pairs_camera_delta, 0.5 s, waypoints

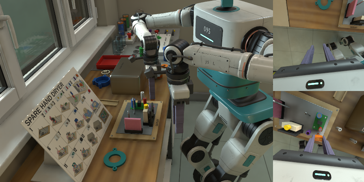R 75 17 1331, 7 86 50, -1 -50 87, 33. L 137 112 925, 8 87 49, -4 -49 87, 40. Base. Camera 764, -8 -86 -50

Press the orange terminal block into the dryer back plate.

R: position x=+2 y=+23 z=+11 rotation rx=-0.5 ry=-2.2 rz=-1.7 grip=-8 | L: position x=+0 y=+0 z=+1 | base forward=+0 left=+0 turn_left=+0.0
